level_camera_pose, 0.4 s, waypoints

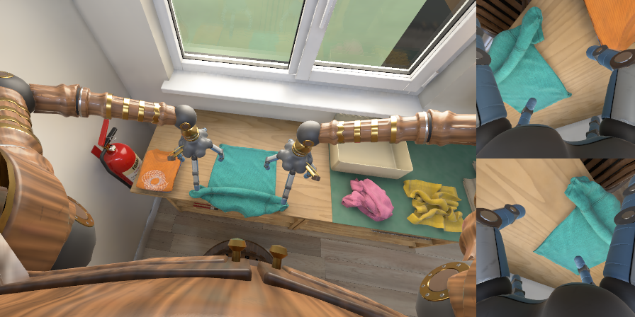R 209 837 383, -6 100 0, -98 -6 21, 148, tips 0 -87 179, 145 0 159, 0 80 179, -146 0 158. L -162 838 444, 6 100 -2, -100 6 2, 150, tips 0 88 179, 146 0 157, 0 -82 179, -146 0 158. Base. Camera 1810, 0 88 47, 100 0 0
R552709346494600500402494521148t500500500i500500500m500500500r500500500 L460709361506600498400506502150t500500500i500500500m500500500r500500500 B500500500

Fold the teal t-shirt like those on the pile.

R551708354492600500403492523117t500513500i501500500m500481500r500500501 L464708368507600498400507498119t500487500i499500501m500519500
